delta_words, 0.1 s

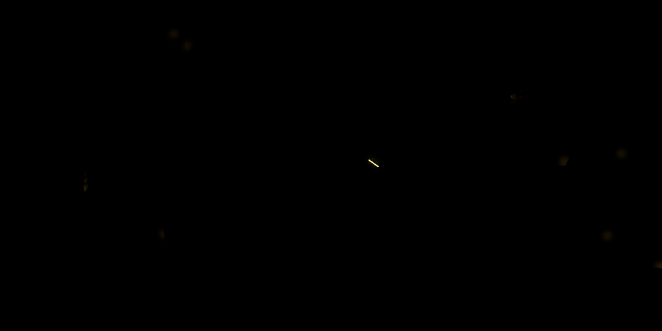R -282 480 587, -96 21 -20, 3 -61 -79, 4, tips 0 2 113, 15 28 96, -15 28 95. L -2 464 486, 0 100 0, -30 0 -95, 61, tips 0 43 115, 15 -41 117, -15 -41 117. Camera 811, 0 65 76, 100 0 0

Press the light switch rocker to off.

R right 29 near 5 open 4t500496503i500500500m500500500 L right 0 open 1t500500500i500500500m500500500
